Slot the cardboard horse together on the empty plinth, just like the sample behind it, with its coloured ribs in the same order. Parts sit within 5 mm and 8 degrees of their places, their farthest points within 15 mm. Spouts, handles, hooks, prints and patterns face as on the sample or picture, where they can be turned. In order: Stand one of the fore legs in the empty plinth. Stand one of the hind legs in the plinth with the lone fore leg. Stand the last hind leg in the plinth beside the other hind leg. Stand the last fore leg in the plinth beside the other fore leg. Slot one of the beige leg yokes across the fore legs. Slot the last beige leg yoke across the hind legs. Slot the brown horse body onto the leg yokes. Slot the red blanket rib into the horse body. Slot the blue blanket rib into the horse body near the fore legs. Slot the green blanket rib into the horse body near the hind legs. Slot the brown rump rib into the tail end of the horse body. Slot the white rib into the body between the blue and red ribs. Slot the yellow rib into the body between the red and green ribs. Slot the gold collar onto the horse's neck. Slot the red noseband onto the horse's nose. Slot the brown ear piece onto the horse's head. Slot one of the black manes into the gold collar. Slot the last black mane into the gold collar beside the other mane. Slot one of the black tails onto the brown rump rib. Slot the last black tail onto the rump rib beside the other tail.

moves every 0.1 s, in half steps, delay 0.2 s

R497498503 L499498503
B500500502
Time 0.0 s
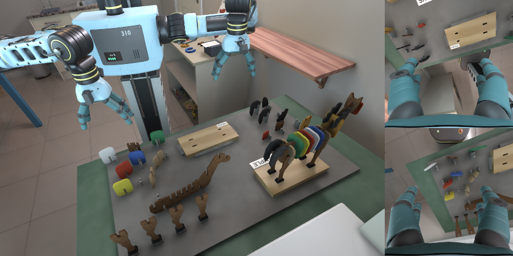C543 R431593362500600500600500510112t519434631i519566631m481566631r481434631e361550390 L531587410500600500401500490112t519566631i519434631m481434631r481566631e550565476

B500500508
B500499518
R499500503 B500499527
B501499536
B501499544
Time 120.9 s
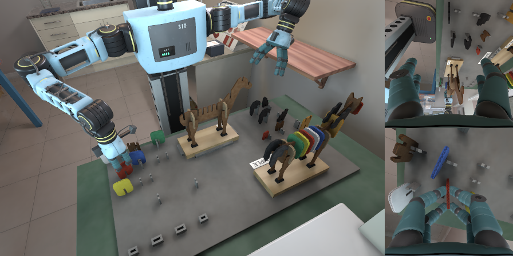C543 R431636352500600500569500427000t518491630i519506631m481506630r481492630e371569398 L570598439464591478553500415112t519566631i519434631m481434631r481566631e588565526

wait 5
R499484503
R499466503
R498440501
R498418501
R501402502
R503396503
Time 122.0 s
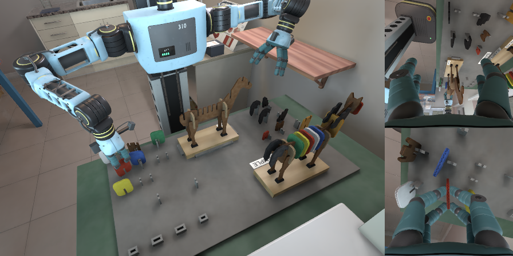C543 R431630352500600500569500427000t518491629i519506631m481506630r481492630e370568398 L570598439464591478553500415112t519566631i519434631m481434631r481566631e588565526

R516394509500494500500
R531394517498486501500
R557406532500474500500
R578420543500464500500e544476462
R596436552500456500500
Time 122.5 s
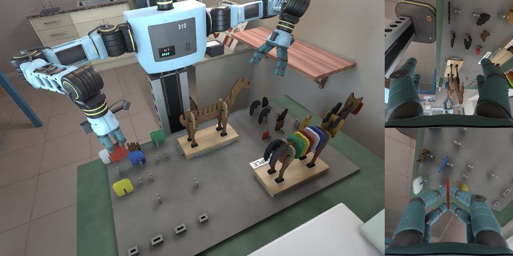C543 R434610353500600500571499430000t518491629i519506631m481506630r481492630e371565397 L570598439464591478553500415112t519566631i519434631m481434631r481566631e588565526

R605448555500452500500
R608454557500450500500
R608456557499450498500
R608456559499450498500
R608456559499450498500e590472459
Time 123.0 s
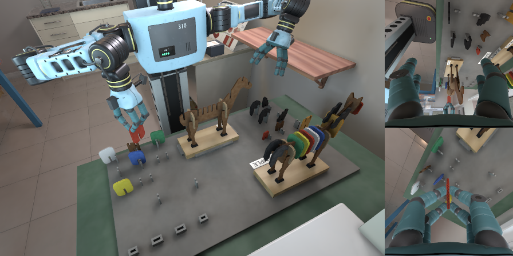C543 R453599363500600499589500454000t518491629i519506631m481506630r481492630e381561389 L570598439464591478553500415112t519566631i519434631m481434631r481566631e588564526

R608456559499448498500
R608456557499450498500
R608456557499450498500
R608456557499450498500e604454484
R608456559501450497500e605450492
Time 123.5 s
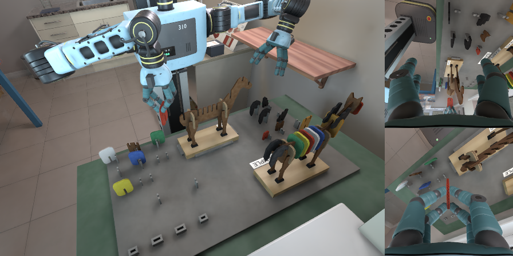C543 R474590374501600499599499487000t518491629i519506631m481506630r481492630e398556381 L570598439464591478553500415112t519566631i519434631m481434631r481566631e588565526

R606456559501450497500e605454499
R606460559499450498500e607464504
R603472556499450496500e606476509
R590502548499458496500e589494508
R570534538501466497500e563512504
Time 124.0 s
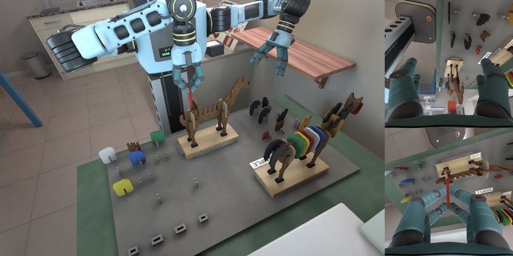C543 R496582385501600499598499520000t518491629i519506631m481506630r481492630e419548380 L570598439464591478553500415112t519566631i519434631m481434631r481566631e588565526

R542550524501478497500
R519552513
R506534506
R499520503
hold
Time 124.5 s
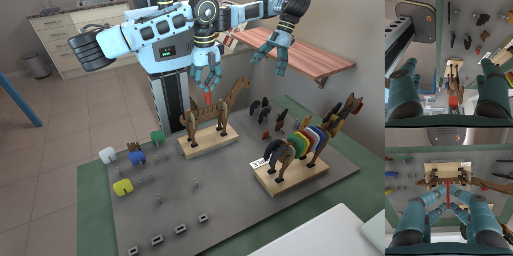C543 R507588391502600500592498538000t518491629i519506631m481506630r481492630e432549381 L570598439464591478553500415112t519566631i519434631m481434631r481566631e588565526

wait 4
R496498501
R494498502
hold
hold
hold
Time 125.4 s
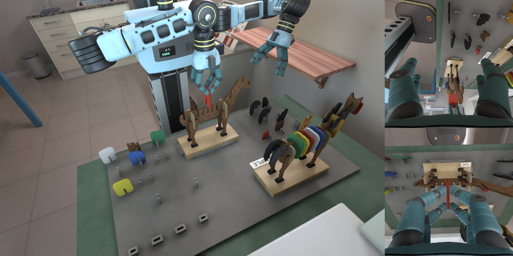C543 R507590391503600500592498538000t518491629i519506631m481506630r481492630e431550380 L570598439464591478553500415112t519566631i519434631m481434631r481566631e588565526

hold
R498502501
R499506503
R499510504t500528482i501459463m501460463r501541463
R497512505
R497514503
R496514501
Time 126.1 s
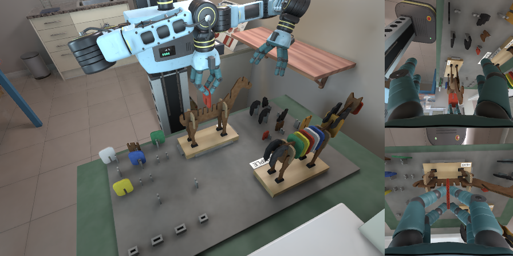C543 R507590392503600500592498538000t518491630i519506631m481506630r481492630e431550380 L570598439464591478553500415112t519566631i519434631m481434631r481566631e588565526

R496514501
R496514501
R498514501
R498516501
R498516501
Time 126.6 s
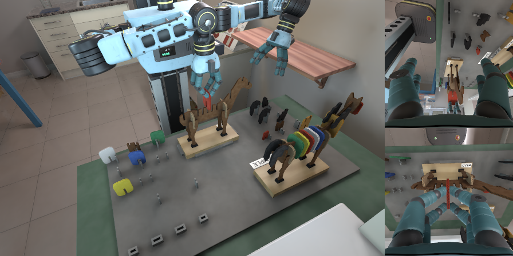C543 R507593392503600500592498538000t518491630i519506631m481506630r481492630e431552380 L570598439464591478553500415112t519566631i519434631m481434631r481566631e588564526

R498518501
R496518501
R496518501
R496518501
R498518501
